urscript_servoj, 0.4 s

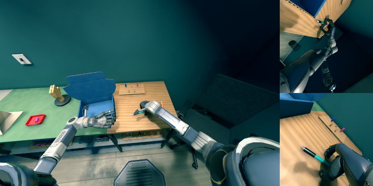R joints 38 33 -81 83 14 -56 32, 522 -75 794, 0 0 -100, 97 26 0, 50, tips 15 12 124, 24 78 125, 7 76 125, -10 40 63, -21 39 58. L joints 78 37 -93 69 140 -95 64, 391 151 1004, -11 -66 74, -7 75 66, 0, tips 64 -95 80, 23 -80 105, 4 -84 111, -13 -78 105, -32 -69 91. Torso joints 623. Base. Head -5 48. Camera 112 -6 1482, 67 -6 -74, -9 -100 0
servoj([0.6586, 0.5716, -1.4119, 1.4538, 0.2358, -0.9851, 0.5526]) # right
rq_move(122) # right
set_thumb([0.015, 0.012, 0.124]) # right
set_index([0.024, 0.078, 0.125]) # right
set_middle([0.007, 0.076, 0.125]) # right
set_ring([-0.010, 0.040, 0.063]) # right
set_little([-0.021, 0.039, 0.058]) # right
servoj([1.3572, 0.6478, -1.6217, 1.2006, 2.4428, -1.6538, 1.1255]) # left
rq_move(255) # left
set_thumb([0.064, -0.095, 0.080]) # left
set_index([0.023, -0.080, 0.105]) # left
set_middle([0.004, -0.084, 0.111]) # left
set_ring([-0.013, -0.078, 0.105]) # left
set_little([-0.032, -0.069, 0.091]) # left
set_torso([0.623])
set_base([0.000, 0.000, 0.0000])
set_head([-0.0881, 0.8371])

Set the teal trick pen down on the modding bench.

servoj([0.6579, 0.5731, -1.4073, 1.4647, 0.2357, -0.9993, 0.5550]) # right
rq_move(141) # right
set_thumb([0.015, 0.018, 0.124]) # right
set_index([0.024, 0.075, 0.125]) # right
set_middle([0.006, 0.076, 0.126]) # right
set_ring([-0.010, 0.040, 0.066]) # right
set_little([-0.021, 0.039, 0.059]) # right
set_thumb([0.063, -0.095, 0.080]) # left
set_ring([-0.014, -0.078, 0.105]) # left
set_base([0.000, 0.000, -0.0002])
set_head([-0.0865, 0.8361])
